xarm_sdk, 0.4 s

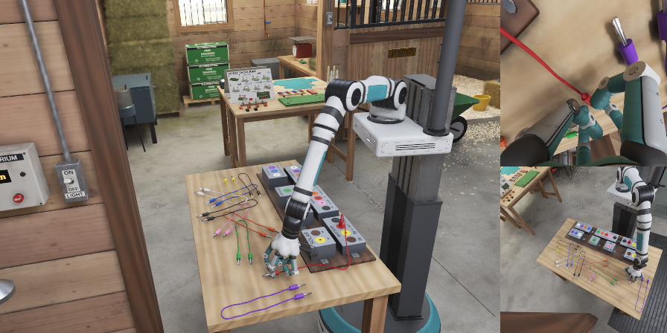R 553 438 2, 27 6 -96, 94 20 28, 43, tips 0 28 100, 26 -8 108, 18 25 147, -17 24 147, -26 -9 108. Base. Camera 636 1470 891, 0 -91 -42, -100 3 -5
arm.set_servo_cartesian([552.9, 437.5, 2.0, 164.0, -0.4, 102.3])
arm.set_gripper_position(233)
arm.move_thumb(0.0, 28.1, 100.2)
arm.move_index(25.7, -8.4, 108.3)
arm.move_middle(18.5, 24.8, 147.4)
arm.move_ring(-17.2, 24.4, 146.9)
arm.move_little(-25.5, -8.6, 108.0)
base.move(0.0, 0.0, 0.0)

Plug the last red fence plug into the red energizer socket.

arm.set_servo_cartesian([552.8, 437.8, 6.3, 164.0, -0.3, 102.3])
arm.set_gripper_position(263)
arm.move_thumb(0.0, 28.0, 98.8)
arm.move_index(26.2, -8.7, 108.3)
arm.move_middle(20.2, 27.8, 146.8)
arm.move_ring(-20.6, 27.9, 146.9)
arm.move_little(-25.8, -8.4, 108.7)
base.move(-0.1, -0.1, 0.0)
